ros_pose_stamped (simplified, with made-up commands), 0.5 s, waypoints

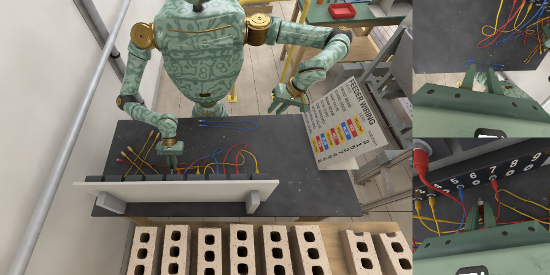R 525 -152 114, 62 -3 -78, -4 -100 0, 13. L 373 293 313, -1 -34 -94, -5 -94 34, 26. Base. Camera 874 69 969, -51 -7 -86, -1 100 -7
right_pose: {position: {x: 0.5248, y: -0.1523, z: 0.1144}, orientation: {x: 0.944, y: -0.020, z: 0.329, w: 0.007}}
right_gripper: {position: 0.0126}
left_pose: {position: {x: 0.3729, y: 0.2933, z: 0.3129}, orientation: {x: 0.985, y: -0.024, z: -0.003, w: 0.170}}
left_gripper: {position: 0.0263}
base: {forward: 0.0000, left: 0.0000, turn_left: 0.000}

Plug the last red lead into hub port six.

right_pose: {position: {x: 0.5588, y: -0.1480, z: 0.0804}, orientation: {x: 0.936, y: 0.000, z: 0.353, w: -0.001}}
right_gripper: {position: 0.0000}
left_pose: {position: {x: 0.3722, y: 0.2933, z: 0.3133}, orientation: {x: 0.985, y: -0.024, z: -0.003, w: 0.170}}
base: {forward: 0.0000, left: -0.0005, turn_left: 0.000}
